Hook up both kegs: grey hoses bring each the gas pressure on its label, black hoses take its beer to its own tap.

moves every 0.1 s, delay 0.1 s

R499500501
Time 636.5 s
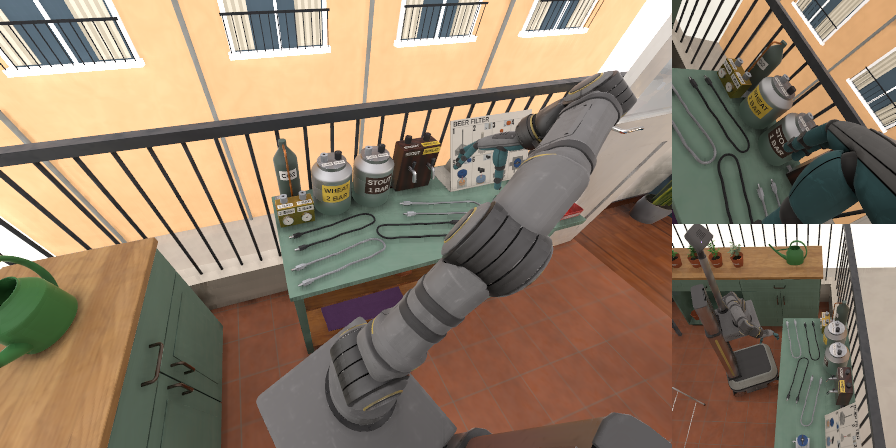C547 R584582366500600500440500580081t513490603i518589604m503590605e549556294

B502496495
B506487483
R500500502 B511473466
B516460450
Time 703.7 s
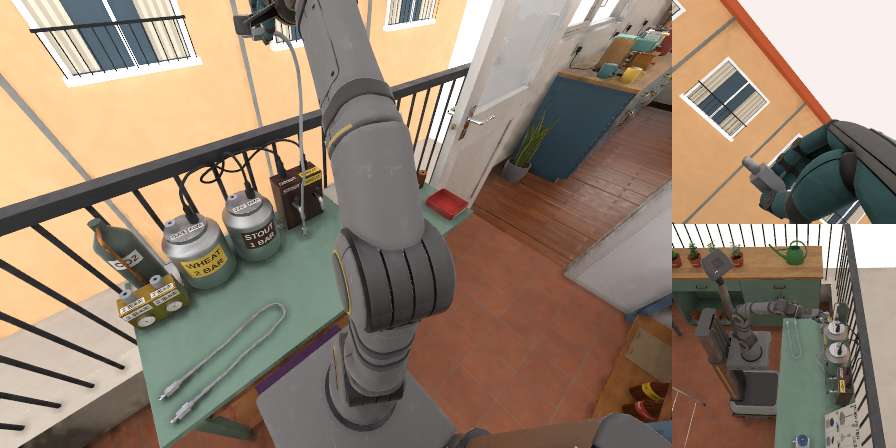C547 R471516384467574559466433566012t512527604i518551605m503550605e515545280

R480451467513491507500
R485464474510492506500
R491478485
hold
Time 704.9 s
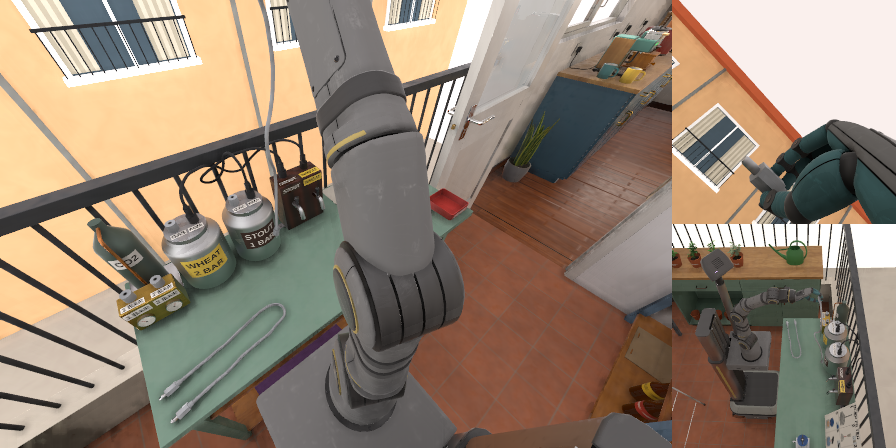C547 R463498372454560566466420549012t512526604i518551605m503550605e515545277

R501501502
hold
hold
R500500502
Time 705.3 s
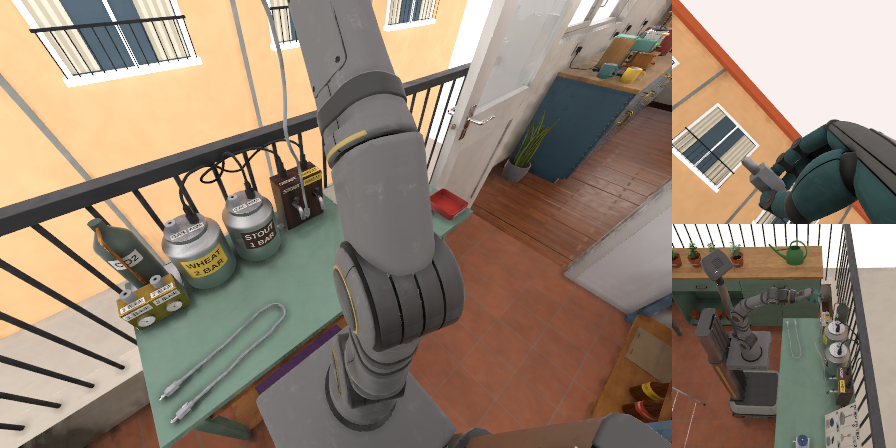C547 R463498372454560566466420549012t512526604i518551605m503550605e515545277

hold
hold
hold
hold
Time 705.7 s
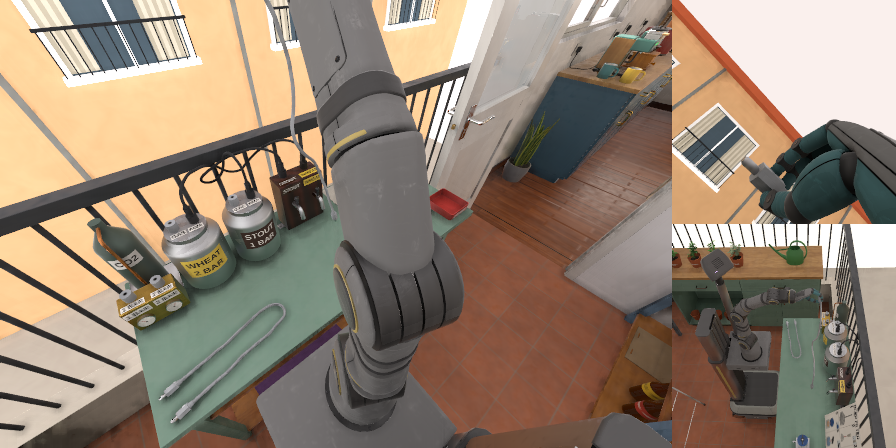C547 R463498373454560565466420550012t512526604i518551605m503550605e515545277

hold
hold
hold
hold
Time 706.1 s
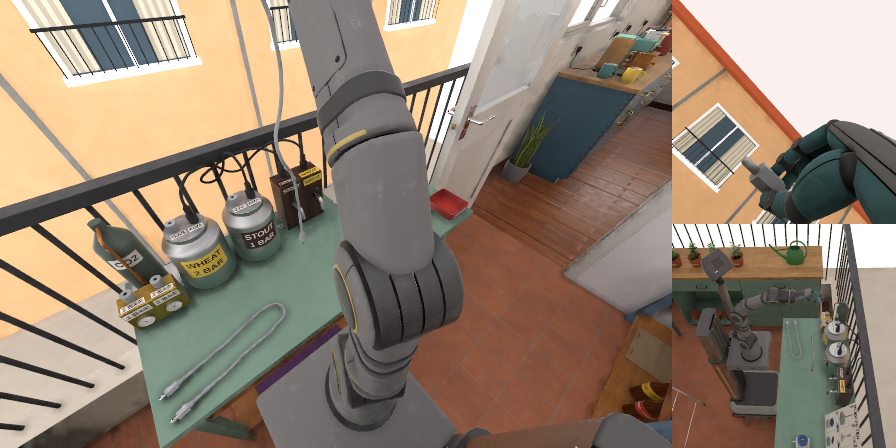C547 R463498373454560566466420550012t512526604i518551605m503550605e515545277

hold
hold
hold
hold
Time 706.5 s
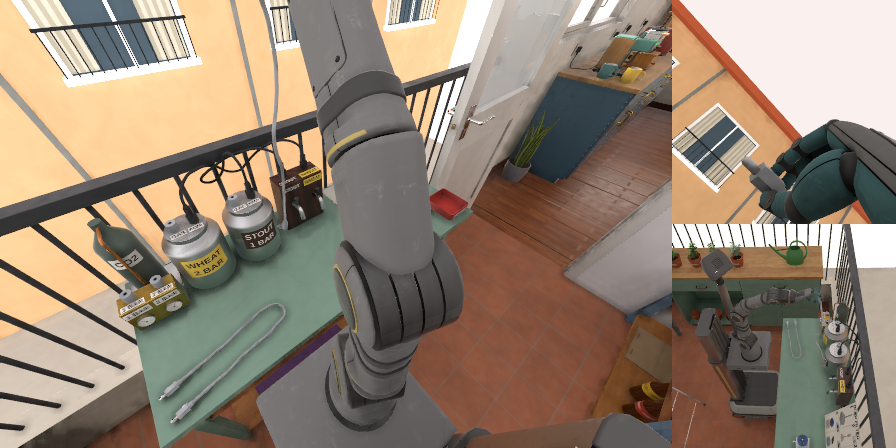C547 R463498373454560566466420550012t512526604i518551605m503550605e515545277

hold
hold
hold
hold
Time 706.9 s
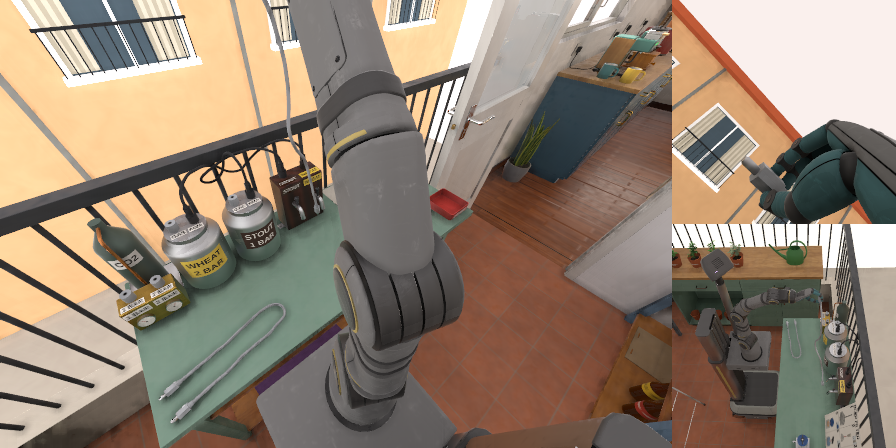C547 R463498373454560566466420550012t512526604i518551605m503550605e515545277

hold
hold
hold
hold
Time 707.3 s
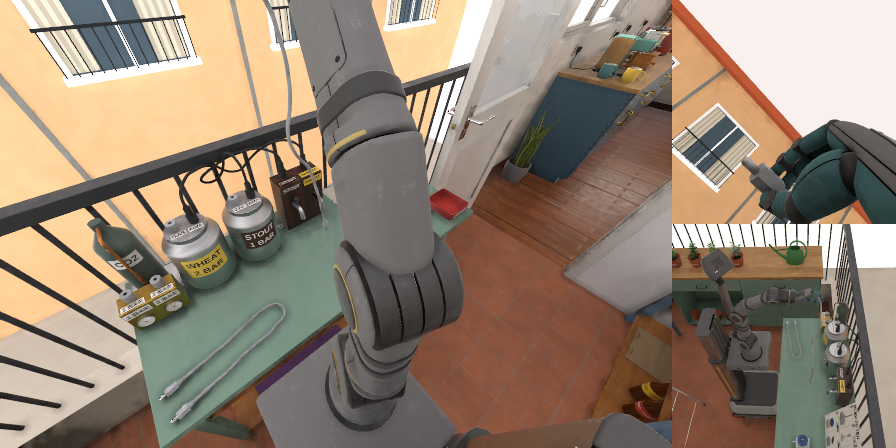C547 R463498373454560566466420550012t512526604i518551605m503550605e515545277

hold
hold
hold
hold
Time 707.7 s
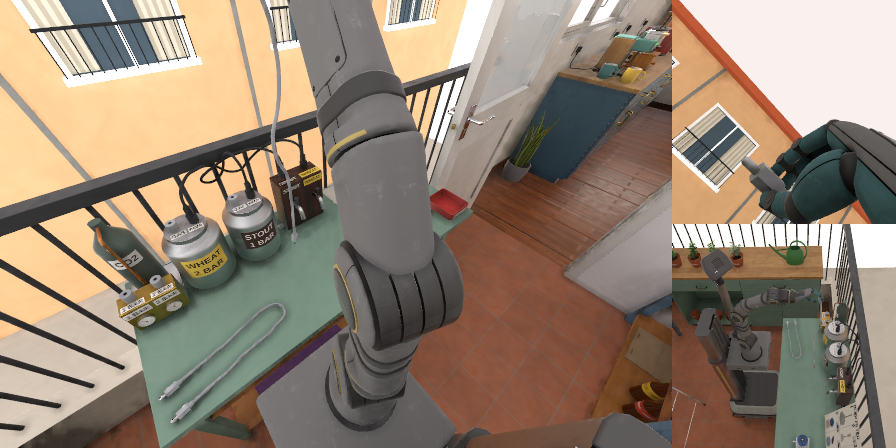C547 R463498373454560566466420550012t512526604i518551605m503550605e515545277

hold
hold
hold
hold
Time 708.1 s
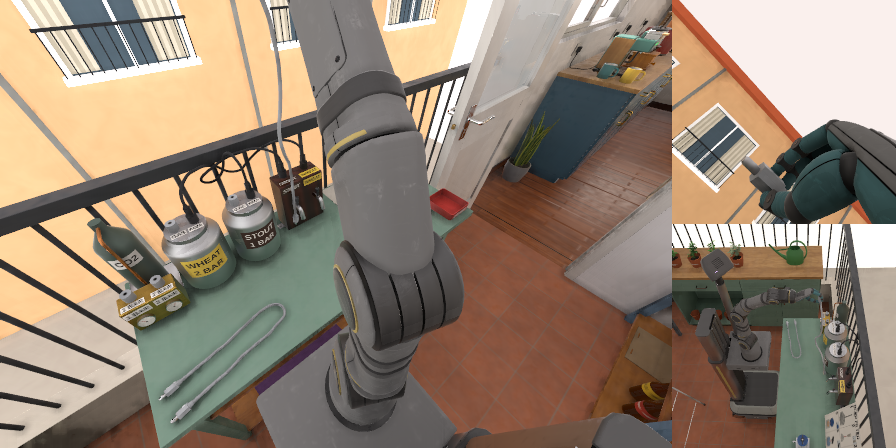C547 R463498373454560566466420550012t512526604i518551605m503550605e515545277

hold
hold
hold
hold
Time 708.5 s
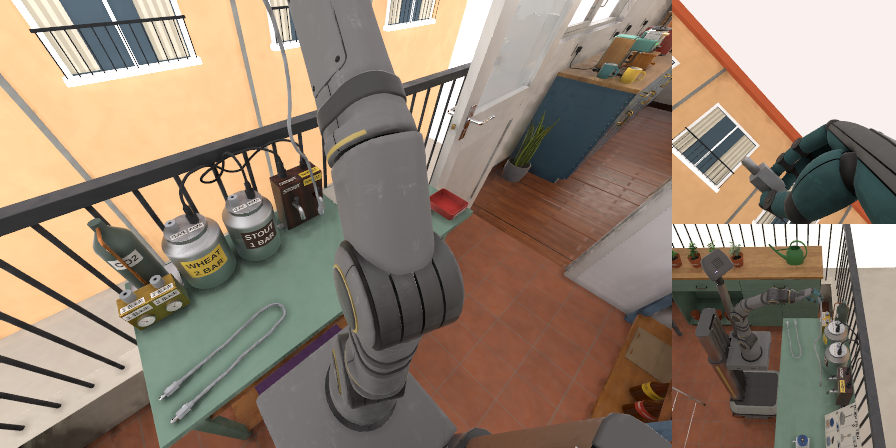C547 R463498373454560566466420550012t512526604i518551605m503550605e515545277

hold
hold
hold
hold
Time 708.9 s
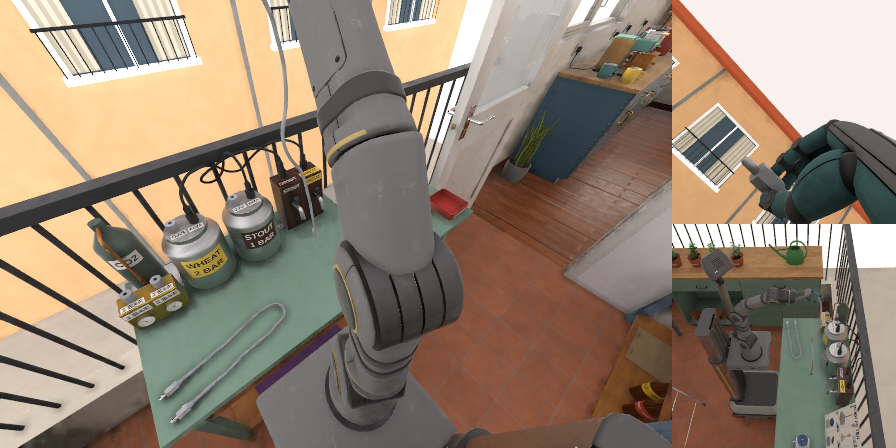C547 R463498373454560566466420550012t512526604i518551605m503550605e515545277

hold
hold
hold
hold
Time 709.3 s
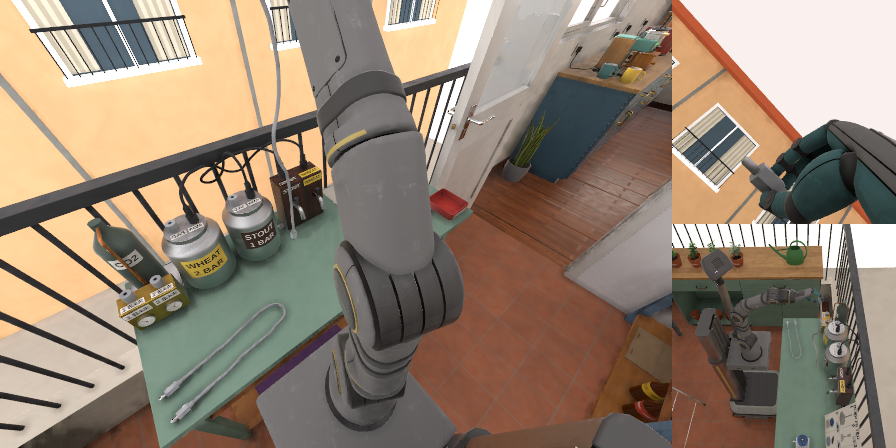C547 R463498373454560566466420550012t512526604i518551605m503550605e515545277

hold
hold
hold
hold
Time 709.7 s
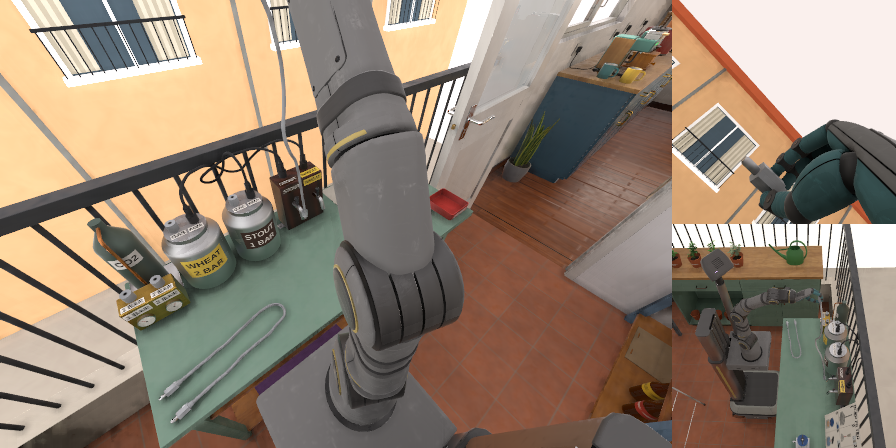C547 R463498373454560566466420550012t512526604i518551605m503550605e515545277

hold
hold
hold
hold
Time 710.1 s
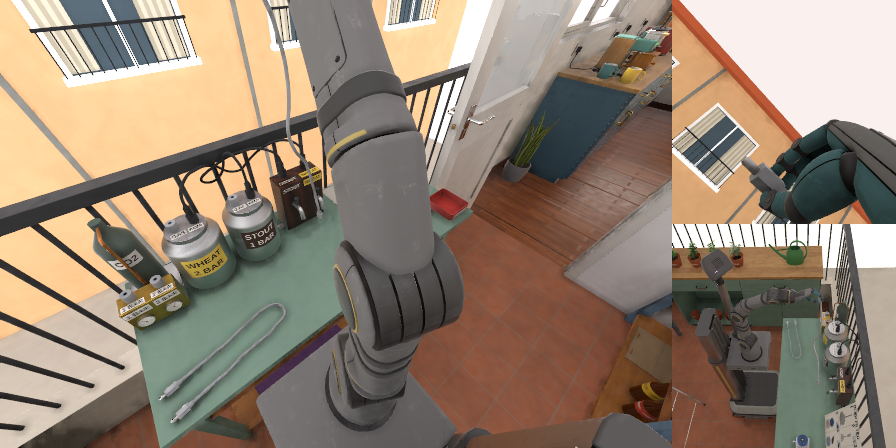C547 R463498373454560566466420550012t512526604i518551605m503550605e515545277

hold
hold
hold
hold
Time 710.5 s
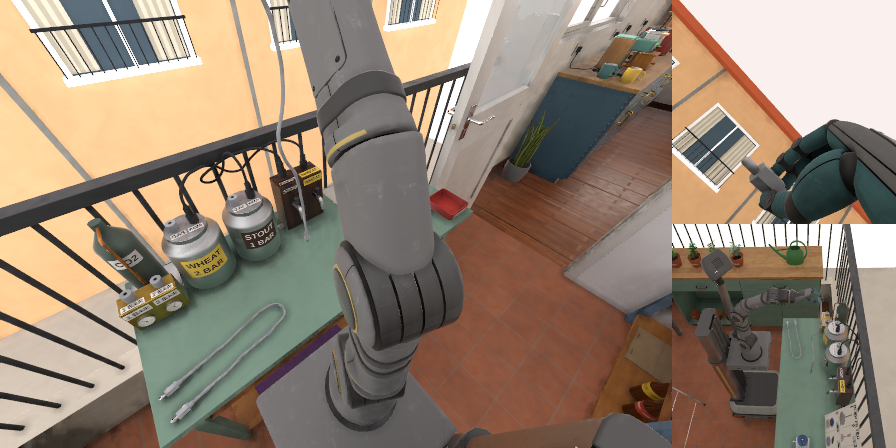C547 R463498373454560566466420550012t512526604i518551605m503550605e515545277

hold
hold
hold
hold
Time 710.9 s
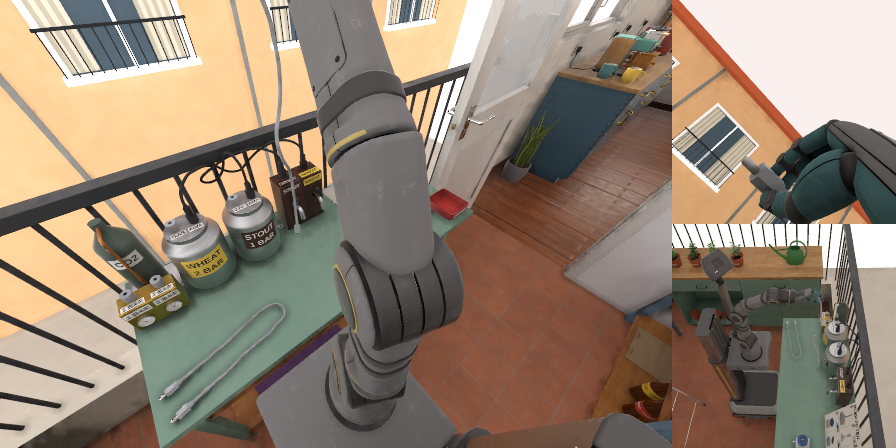C547 R463498373454560566466420550012t512526604i518551605m503550605e515545277

hold
hold
hold
hold
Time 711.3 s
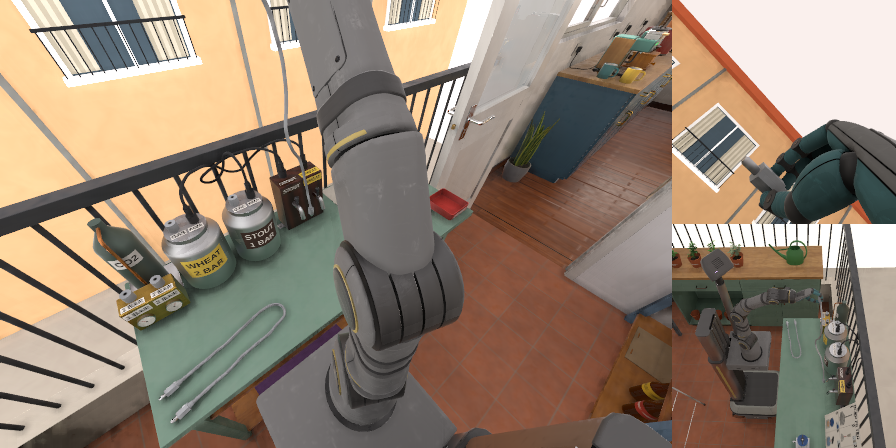C547 R463498373454560566466420550012t512526604i518551605m503550605e515545277

hold
hold
hold
hold
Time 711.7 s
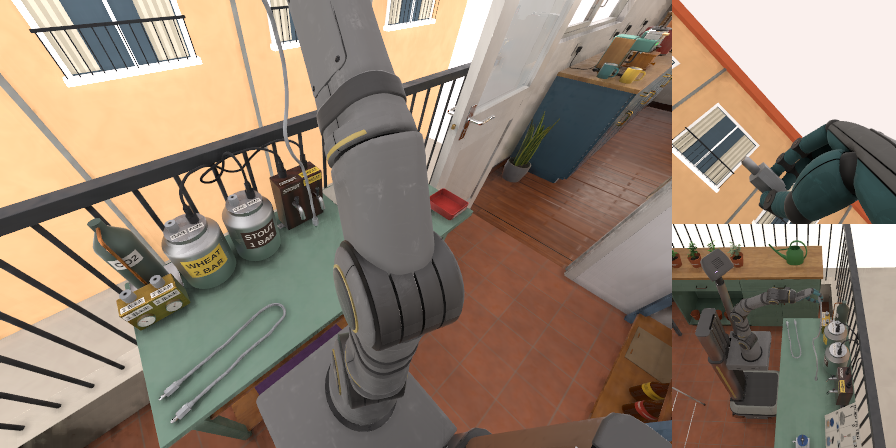C547 R463498373454560566466420550012t512526604i518551605m503550605e515545277

hold
hold
hold
hold
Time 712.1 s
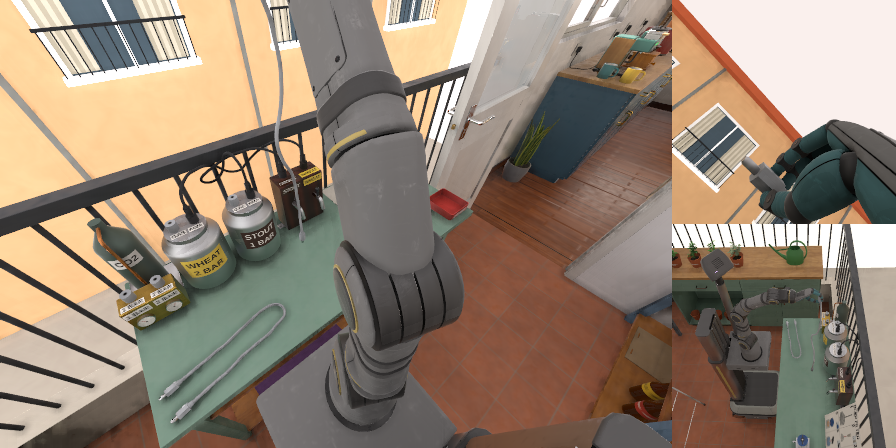C547 R463498373454560566466420550012t512526604i518551605m503550605e515545277

hold
hold
hold
hold
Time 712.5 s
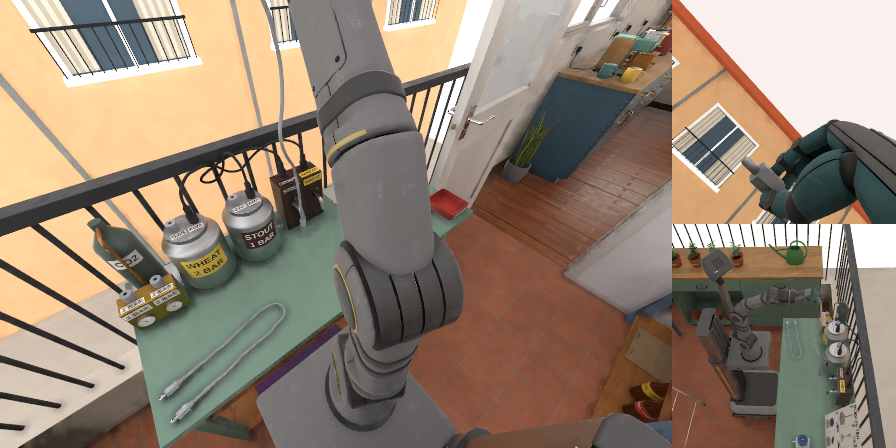C547 R463498373454560566466420550012t512526604i518551605m503550605e515545277

hold
hold
hold
hold
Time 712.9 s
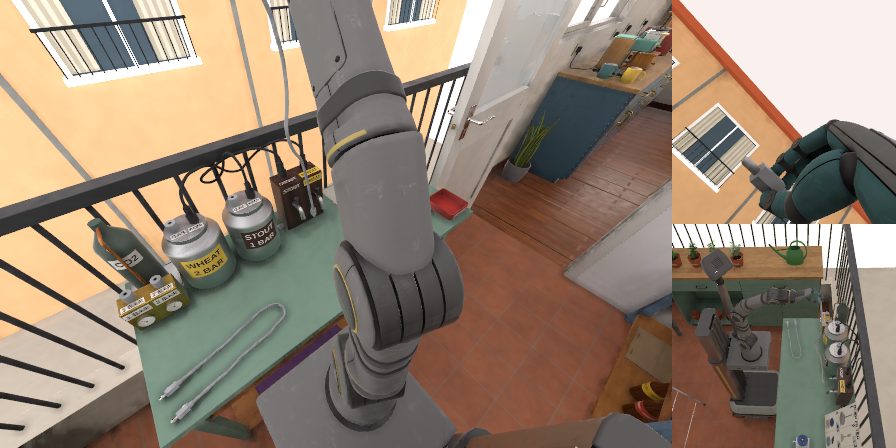C547 R463498373454560566466420550012t512526604i518551605m503550605e515545277

hold
hold
hold
hold
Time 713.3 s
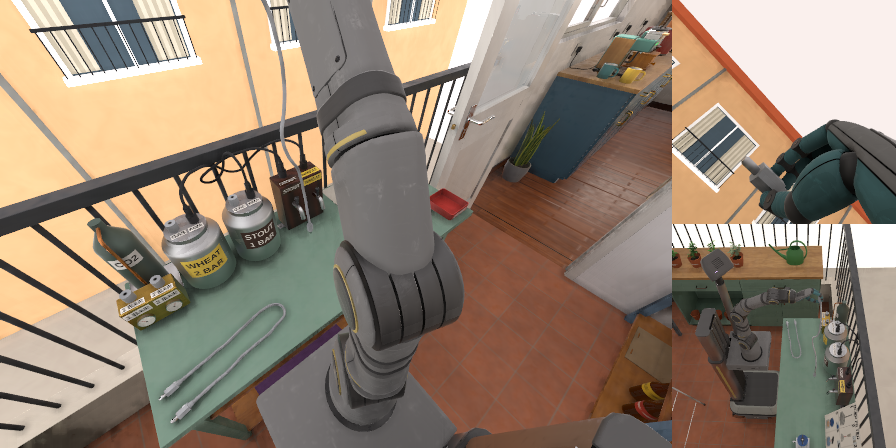C547 R463498373454560566466420550012t512526604i518551605m503550605e515545277

hold
hold
hold
hold
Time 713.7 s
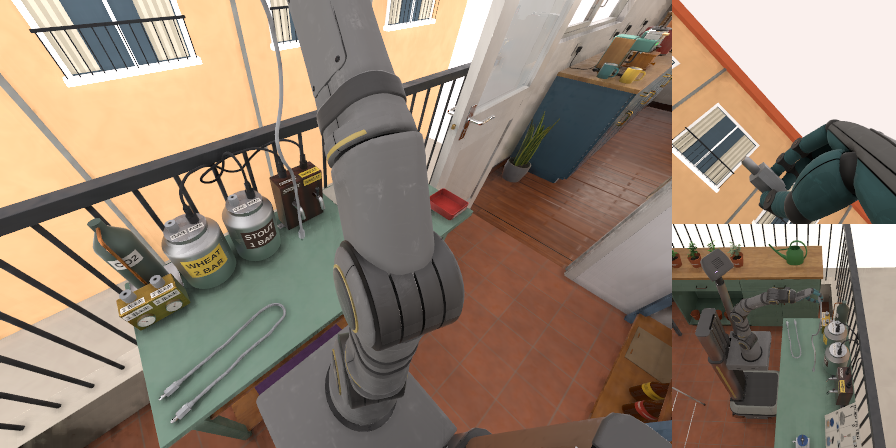C547 R463498373454560566466420550012t512526604i518551605m503550605e515545277

hold
hold
hold
hold
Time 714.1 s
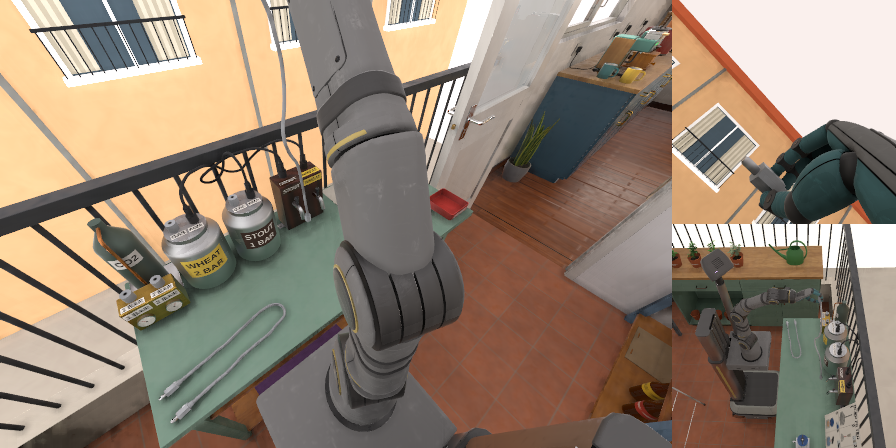C547 R463498373454560566466420550012t512526604i518551605m503550605e515545277

hold
hold
hold
hold
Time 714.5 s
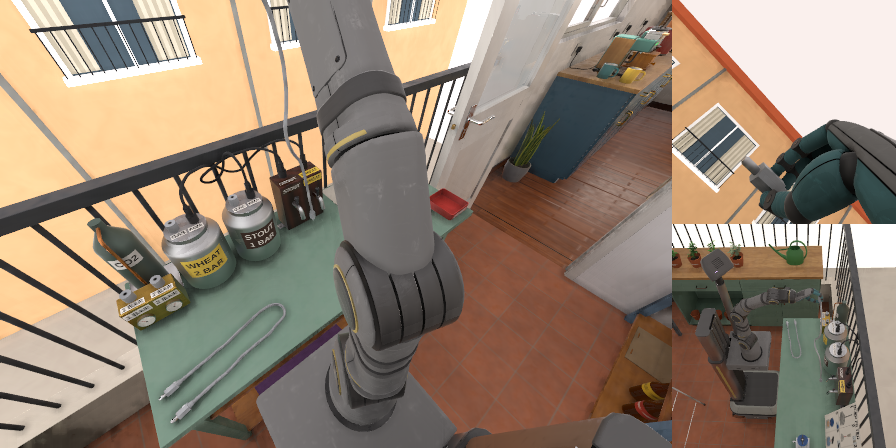C547 R463498373454560566466420550012t512526604i518551605m503550605e515545277

hold
hold
hold
hold
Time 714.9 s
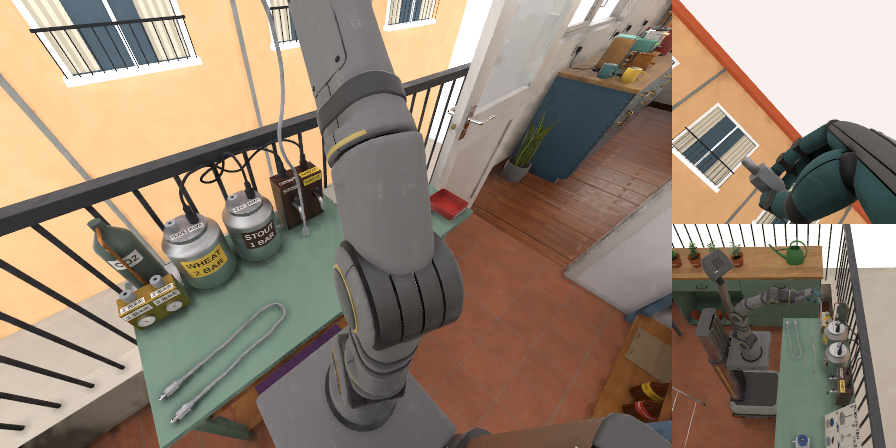C547 R463498373454560566466420550012t512526604i518551605m503550605e515545277

hold
hold
hold
hold
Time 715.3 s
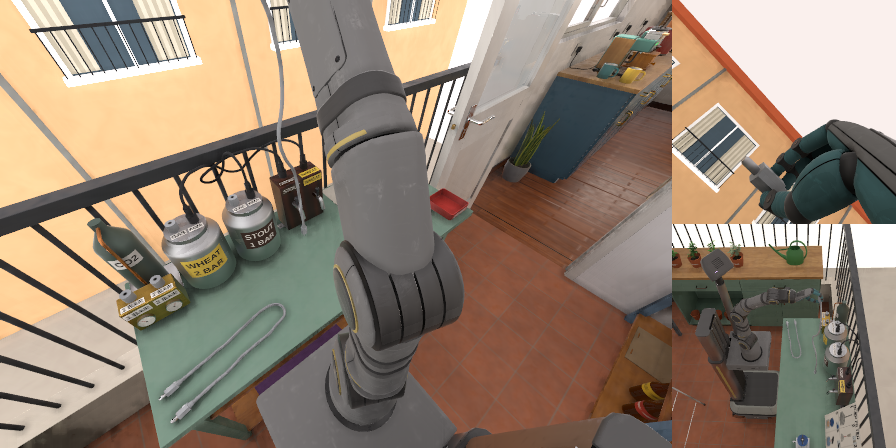C547 R463498373454560566466420550012t512526604i518551605m503550605e515545277

hold
hold
hold
hold
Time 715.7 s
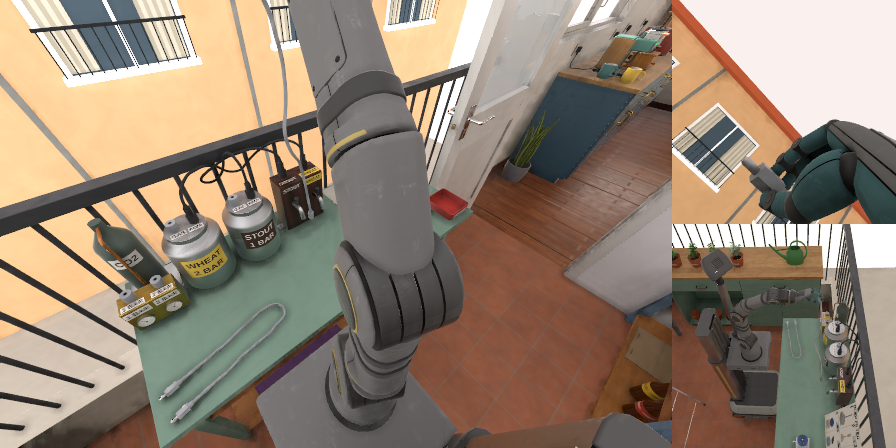C547 R463498373454560566466420550012t512526604i518551605m503550605e515545277

hold
hold
hold
hold
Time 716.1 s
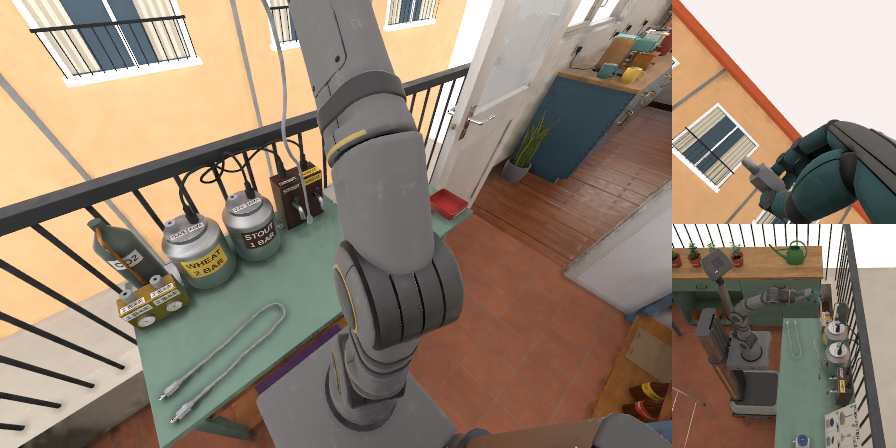C547 R463498373454560566466420550012t512526604i518551605m503550605e515545277

hold
hold
hold
hold
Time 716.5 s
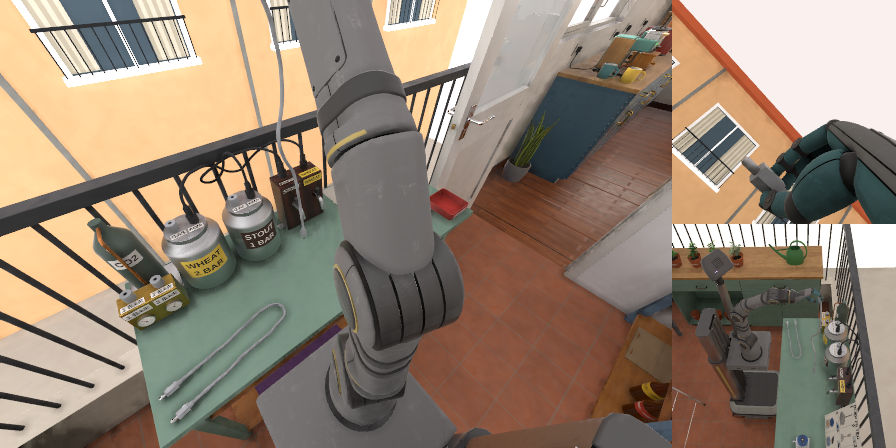C547 R463498373454560566466420550012t512526604i518551605m503550605e515545277

hold
hold
hold
hold
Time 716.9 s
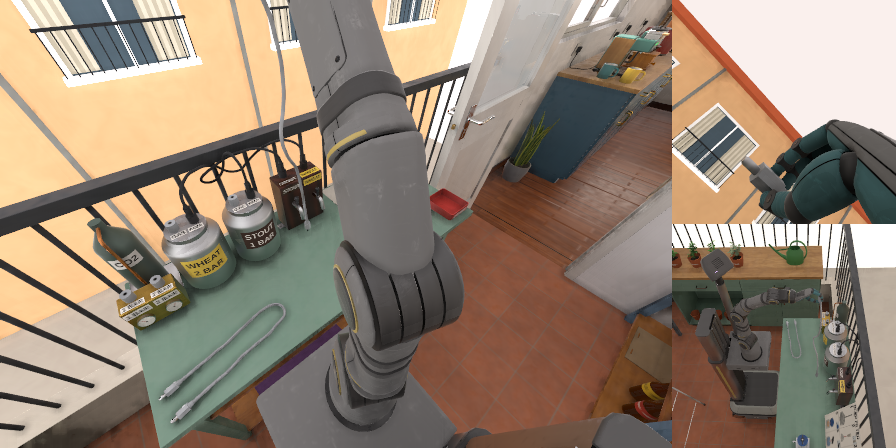C547 R463498373454560566466420550012t512526604i518551605m503550605e515545277

hold
hold
hold
hold
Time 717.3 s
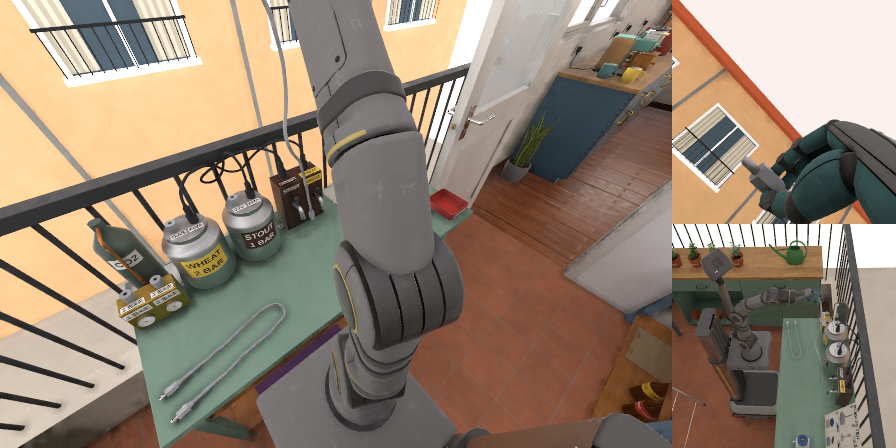C547 R463498373454560566466420550012t512526604i518551605m503550605e515545277

hold
hold
hold
hold
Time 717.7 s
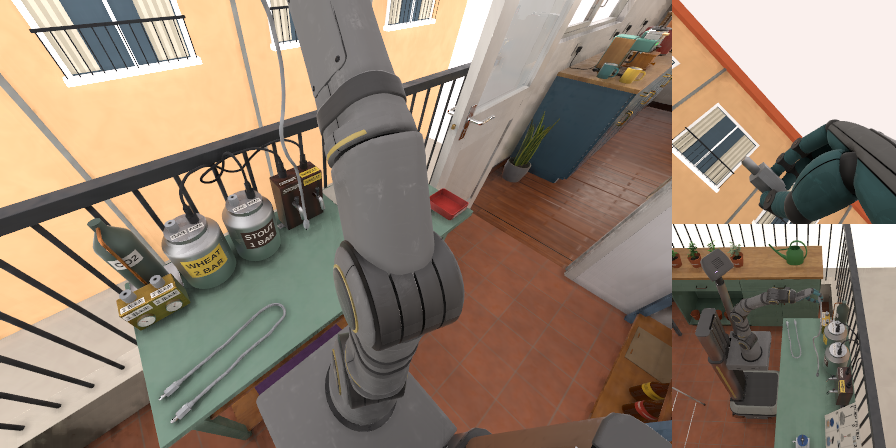C547 R463498373454560566466420550012t512526604i518551605m503550605e515545277

hold
hold
hold
hold
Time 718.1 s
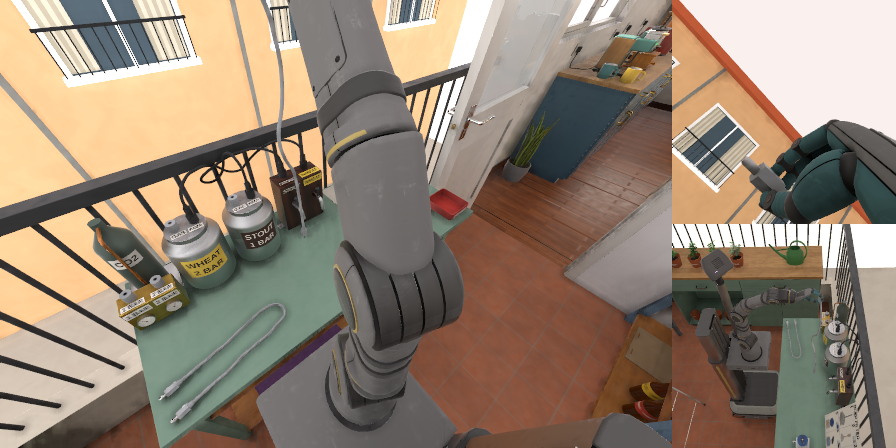C547 R463498373454560566466420550012t512526604i518551605m503550605e515545277

hold
hold
hold
hold
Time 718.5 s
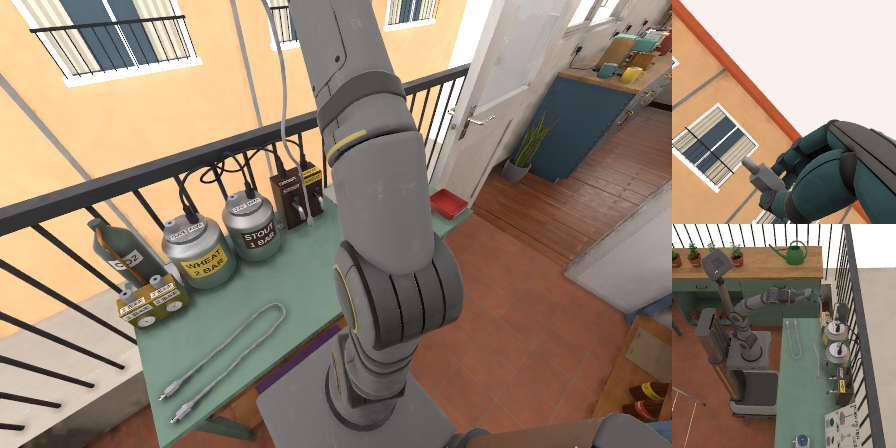C547 R463498373454560566466420550012t512526604i518551605m503550605e515545277

hold
hold
hold
hold
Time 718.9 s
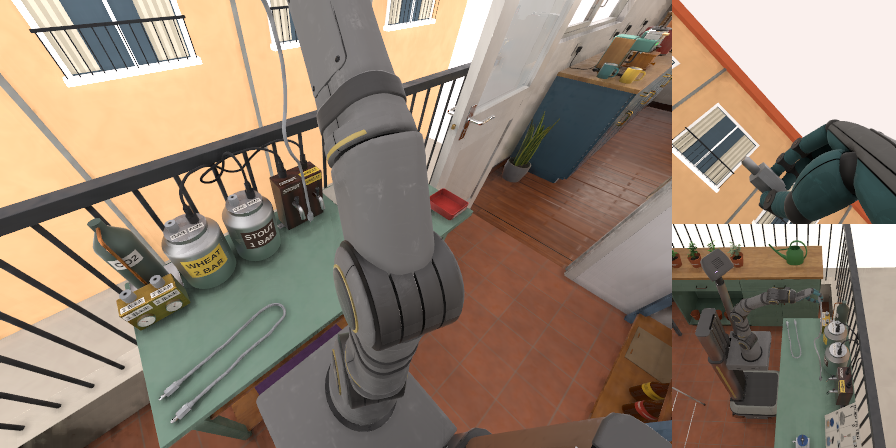C547 R463498373454560566466420550012t512526604i518551605m503550605e515545277

hold
hold
hold
hold
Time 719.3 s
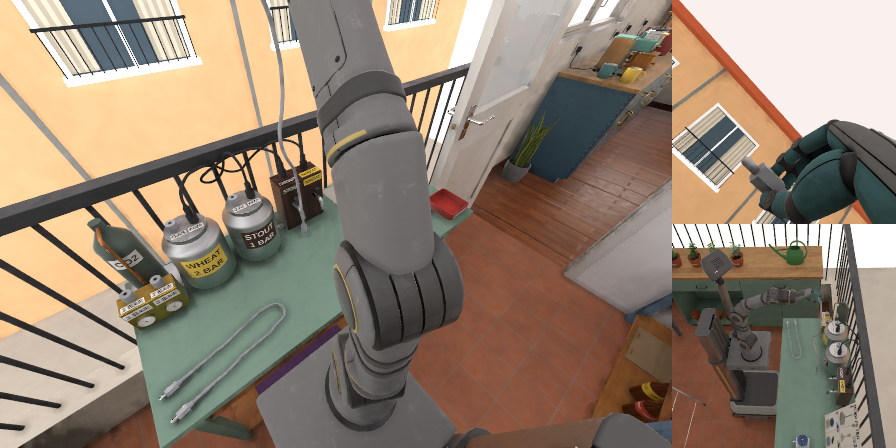C547 R463498373454560566466420550012t512526604i518551605m503550605e515545277

Rt503521492i499486495m501494497
hold
hold
hold
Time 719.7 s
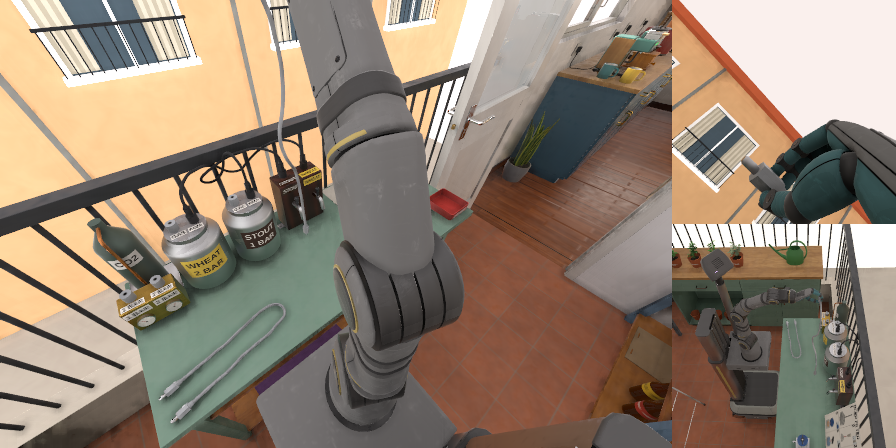C547 R463498373454560566466420550012t513526604i518551605m504550605e515545277

hold
hold
hold
R500501499499500499500
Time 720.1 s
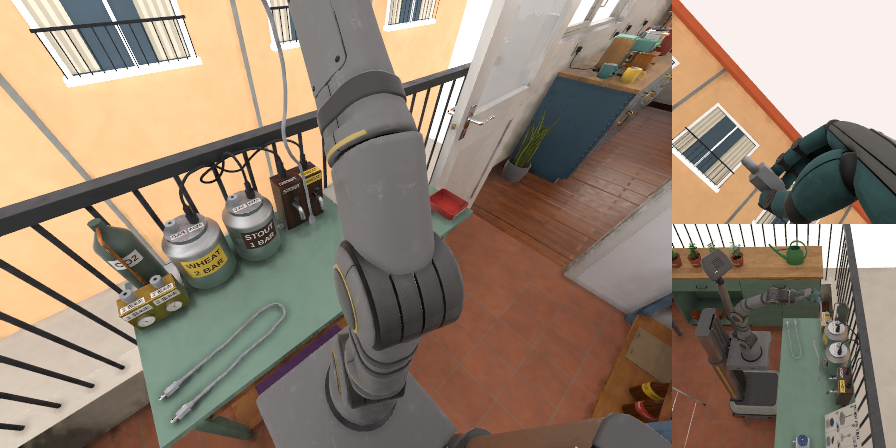C547 R463498373454560566466420550012t513526604i518551605m504550605e515545277

R503510488497499495500
R506521474495498490500
R508537459492495485500
R507549450489492482500
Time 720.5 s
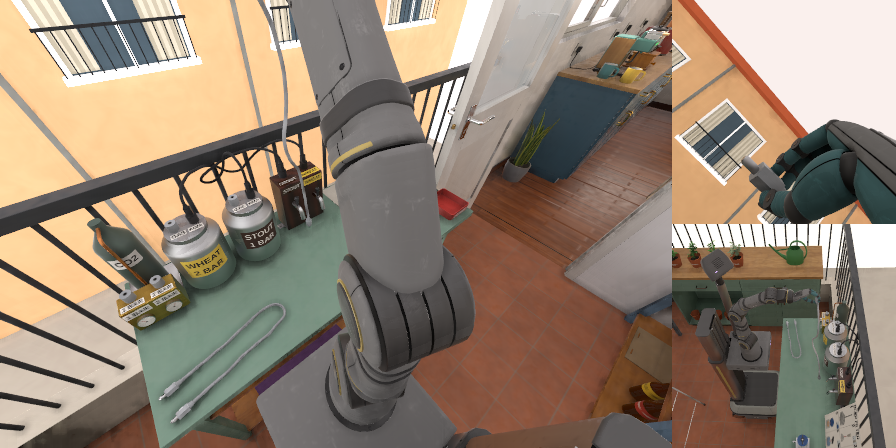C547 R465503367457565563460424552012t513526604i518551605m504550605e516545273

R502553455489490483500
R495551466490490485500
R491544479493491489500
R487539488495492491500
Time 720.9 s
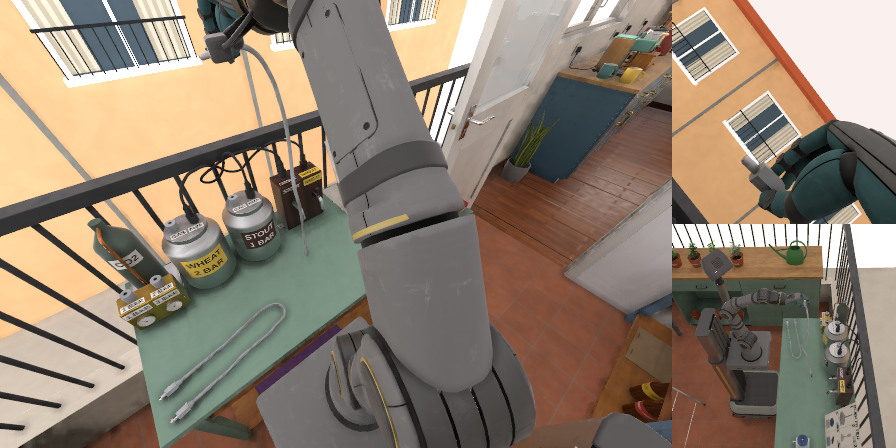C547 R465521352465579550442439554012t513526604i518551605m504550605e520547260

R486535493497492492500
R484533496498493493500
R483533498499493493500
R482533499500493493500
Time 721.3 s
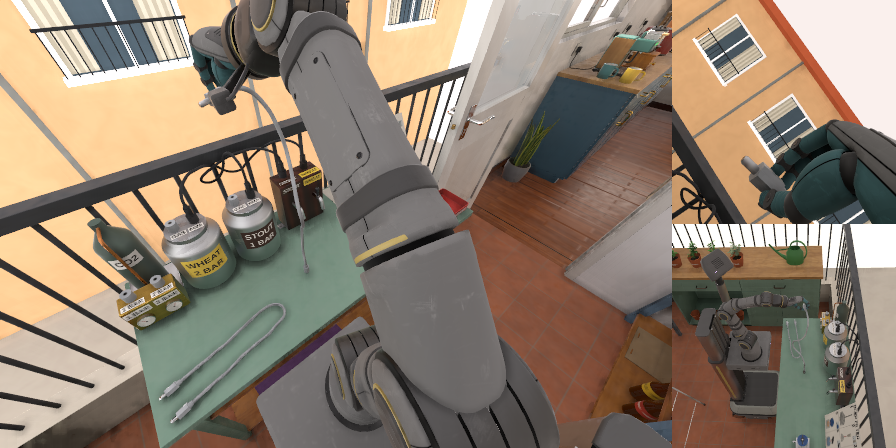C547 R460533349468584545432447550012t513526604i518551605m504550605e522548257

R480534499502493493500
R478536500504493493500
R473544500507492491500
R467553501511490488500
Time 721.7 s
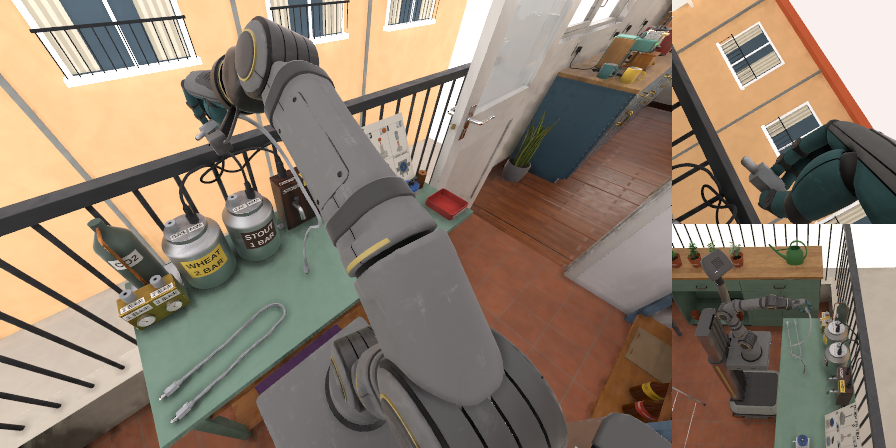C547 R453545349471585545424452543012t513526604i518551605m504550605e524549257

R461563501517488484500
R458569500522486481500
R457571499527485479500
R458570499530483479500
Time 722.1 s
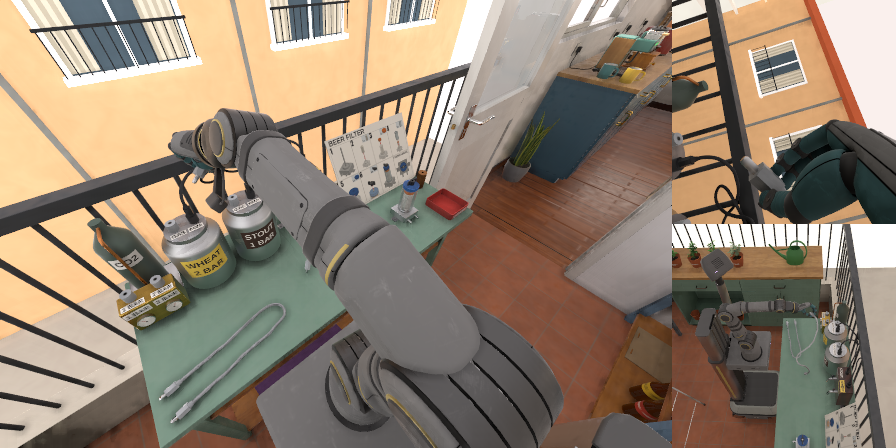C547 R440566349480579558411461522012t513526604i518551605m504550605e525548259

R457567501532482479500
R456563504533481480500
R451557510534480483500
R445550514535479487500
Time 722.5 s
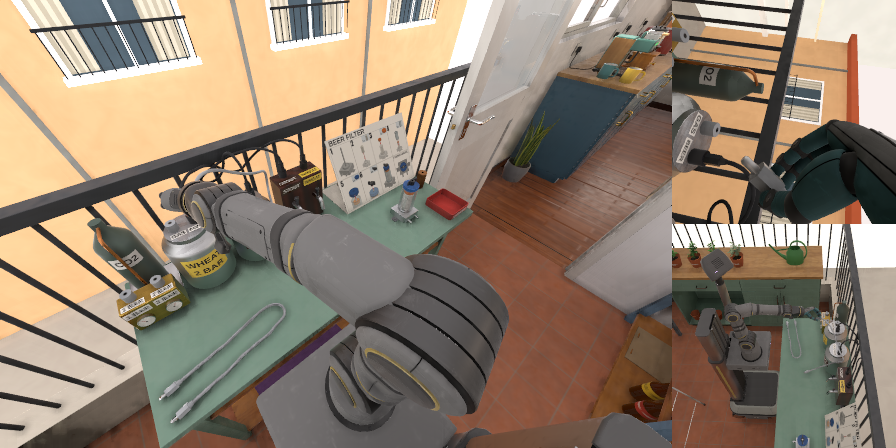C547 R426588351483558580402482492012t513526604i518551605m504550605e521546268

R438541520534479493500t502521492m500495498
R434533525533480499500
R437526530529483505500e439523552
R446523532526487508500
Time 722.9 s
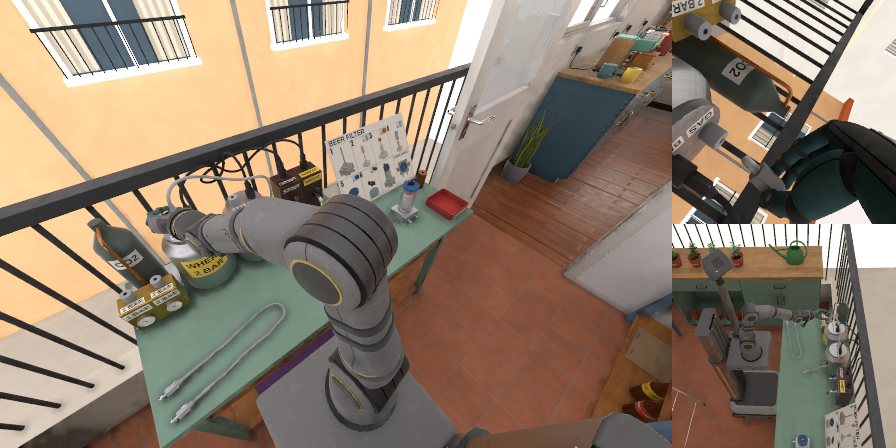C547 R405601358466525591406500465012t513527604i518551605m504550605e505546287

R465522525519491508500
R482522517513494507500
R495515509507496505500
hold
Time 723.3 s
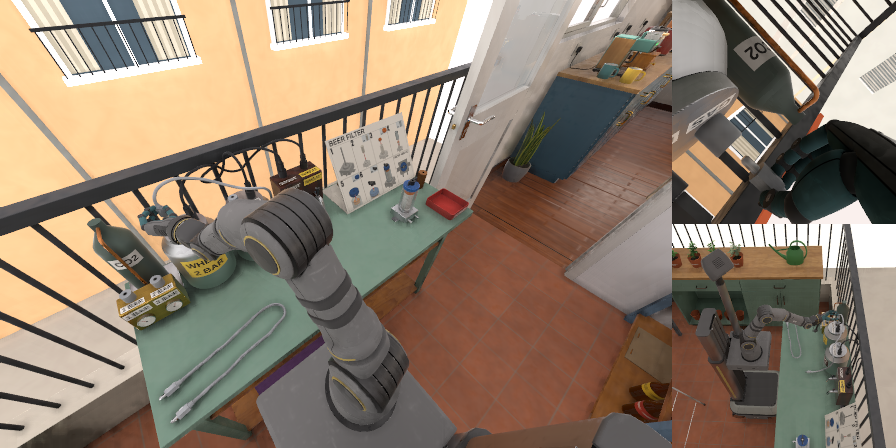C547 R393608365456502590410500456012t513527604i518551605m504550605e489555300

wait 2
R500500501
hold
R498501500
R497501499
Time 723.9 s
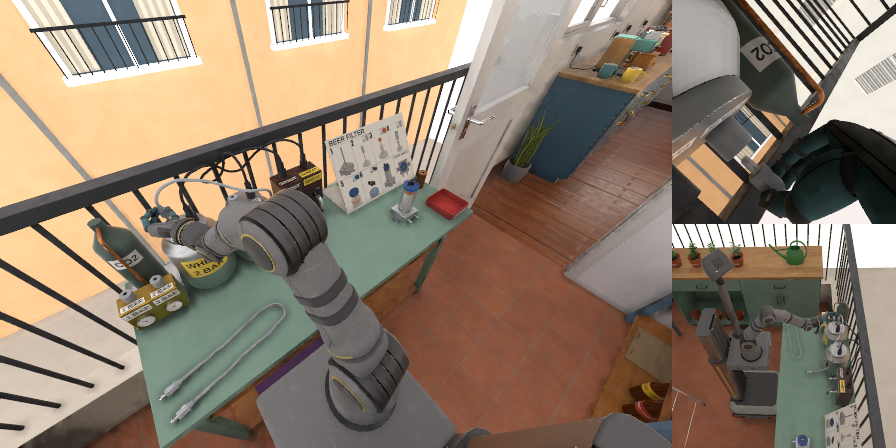C547 R392609366454500589411500454012t513527604i518551605m504550605e487557302

R498503499
R499504499
R500506500
R500506500
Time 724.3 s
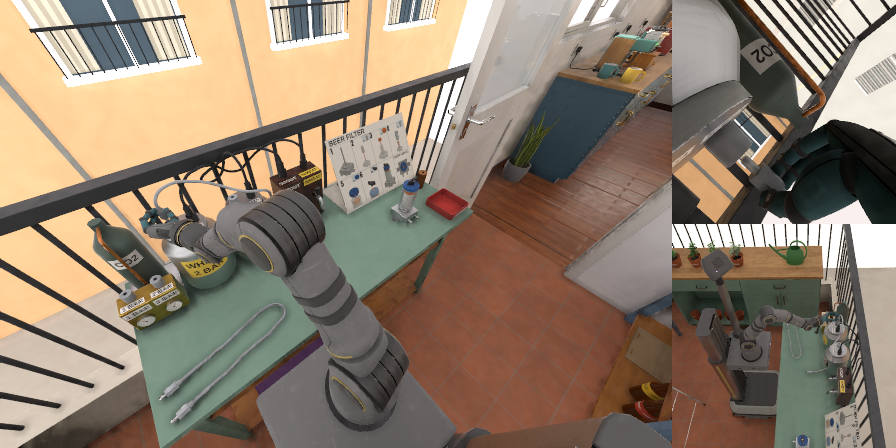C547 R391610365454500589411500454012t513527604i518551605m504550605e487557302

R500505501
hold
R501503501
hold
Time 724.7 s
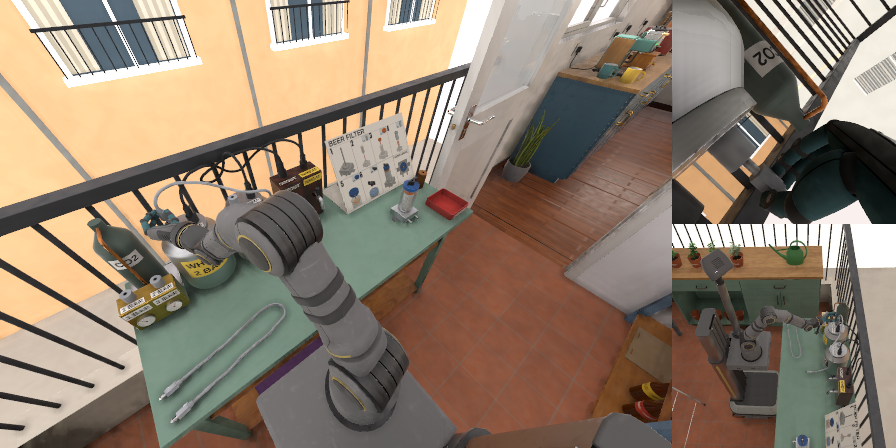C547 R391611365454500589411500454012t512527604i518551605m504550605e486558303

hold
hold
R501500501
R502498500
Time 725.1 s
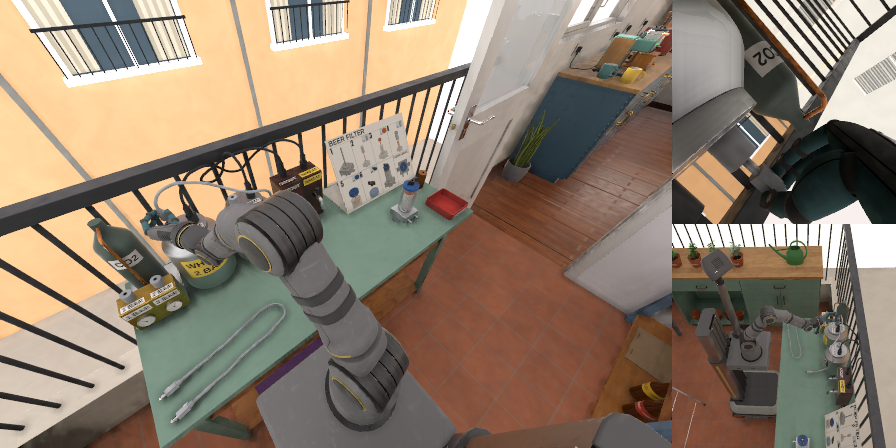C547 R391611365454500589411500454012t512527604i518551605m504550605e486558303

R503498500
R503500499
R504501499
R504501499
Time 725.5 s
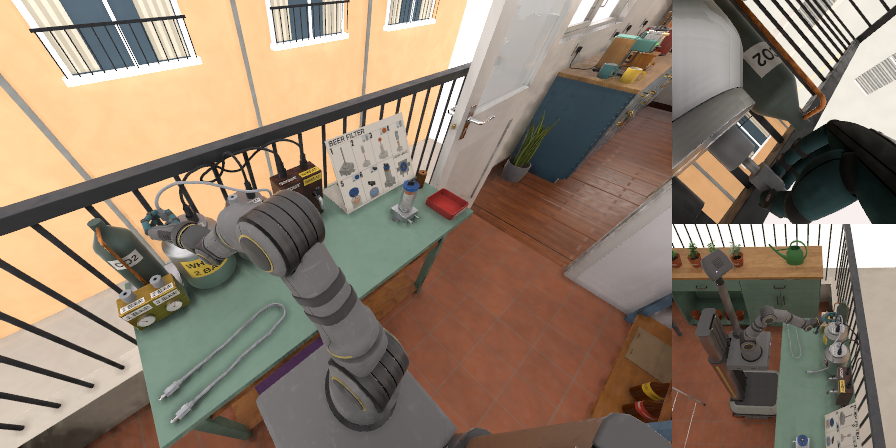C547 R392611365454500589411500454012t513527604i518551605m504550605e487557302

R504501499
R504501499
R502501500
R500501501t500520492i499485494
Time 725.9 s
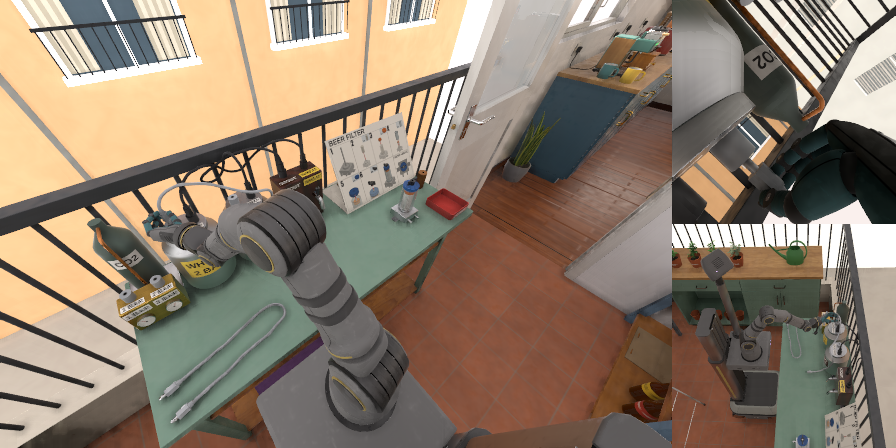C547 R393612364454500589411500454011t514527604i518552606m504550605e487557302

R499502502
hold
R500501501
hold
